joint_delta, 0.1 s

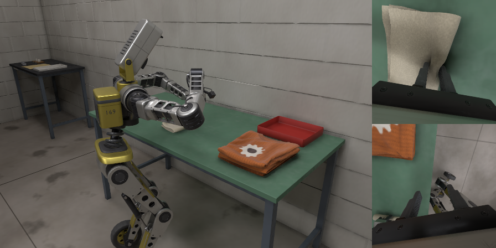R joints 98 71 -71 132 -70 108 -66, 297 -261 1033, 0 0 -100, -76 -65 0, 59. L joints 86 31 -105 98 81 -92 82, 419 174 819, -7 32 -95, 22 -92 -32, 25. Torso joints 372. Base. Camera -241 -1408 1506, 36 86 -36, 92 -40 -2

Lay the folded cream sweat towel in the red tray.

R500499500499500500500500 L499479489481501476503496 B500500500
